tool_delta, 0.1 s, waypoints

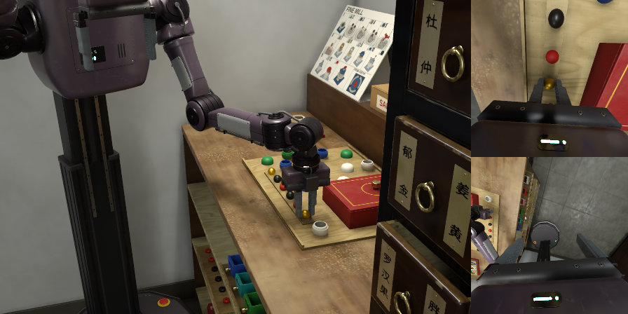R -211 180 895, 0 100 0, -80 0 -60, 110. L 154 628 1120, 1 100 0, 97 0 25, 23. Base. Camera 1521, -1 39 92, 100 4 0

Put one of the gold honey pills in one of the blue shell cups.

R500500500500500500500 L500499493500500501498 B500500499
